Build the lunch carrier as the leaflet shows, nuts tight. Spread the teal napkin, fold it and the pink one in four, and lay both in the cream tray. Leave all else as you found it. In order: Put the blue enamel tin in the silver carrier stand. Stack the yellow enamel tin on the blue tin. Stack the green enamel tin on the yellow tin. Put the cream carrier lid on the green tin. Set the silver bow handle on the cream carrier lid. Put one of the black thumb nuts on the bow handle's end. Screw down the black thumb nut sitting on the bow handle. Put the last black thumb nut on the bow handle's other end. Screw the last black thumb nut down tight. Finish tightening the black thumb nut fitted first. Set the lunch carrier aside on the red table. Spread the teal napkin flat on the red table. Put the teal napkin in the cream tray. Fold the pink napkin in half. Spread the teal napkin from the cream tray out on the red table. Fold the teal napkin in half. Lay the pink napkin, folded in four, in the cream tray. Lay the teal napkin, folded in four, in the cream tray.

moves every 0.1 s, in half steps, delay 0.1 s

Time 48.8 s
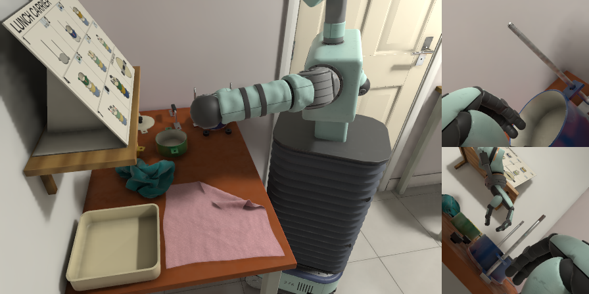C536 R539679569431570480433428481022t513522605i518556606m504556605e655654581 L491666539489594532532534412021t513477604i518444605m503444606e488606436

L480498488500462500500e503522506
L480498488500462500500
L482496488500462502500
L482496482500462502500
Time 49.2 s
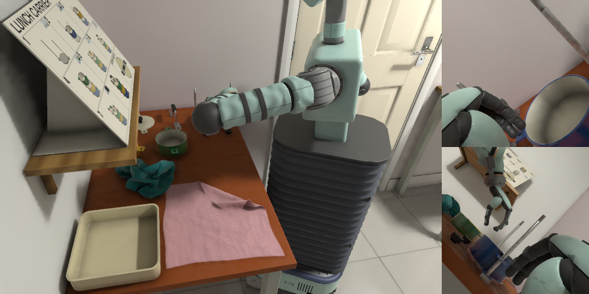C536 R539679569431570480433428481022t513522605i518556606m504556605e655654581 L487666537481594528553534422021t513477604i518444605m503444606e489612437

L481498478500462500500
L482498472500462500500e505522505
L482498466500462502500e504520503
L481496464498464502500
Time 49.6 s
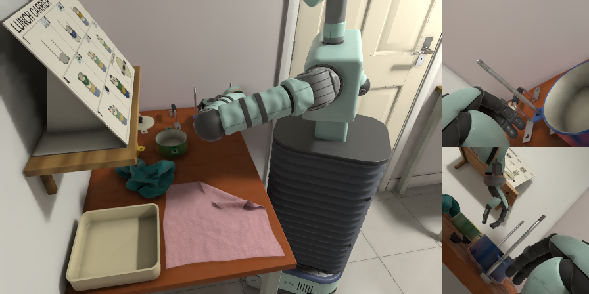C536 R539679569431570480433428481022t513522605i518556606m504556605e655654581 L482666531473594521575534443021t513477604i518444605m503444606e490618438

L481496464498464500500
L481498464500462500500
L481498462500462502500
L479496462500462502500e510526503
